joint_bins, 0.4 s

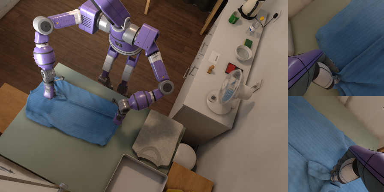R joints -51 145 28 91 86 -22 46, 530 -235 854, -25 -7 -97, 94 23 -26, 0, tips 15 41 125, 22 53 126, 5 53 125, -12 47 121. L joints 76 54 -75 101 58 -71 47, 458 233 834, -40 0 -91, -91 1 40, 0, tips 15 -48 121, 22 -58 126, 4 -55 125, -12 -49 121. Torso joints 462. Base. Camera 957 378 2426, -42 -3 -91, -42 89 16

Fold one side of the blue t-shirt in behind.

95 132 168 85 176 95 54 0 126 117 135 129 137 133 128 135 131 127 134 130 128 128 128 128 128 128 128 0 128 128 128 128 128 128 128 128 128 128 128 128 128 128 128 128
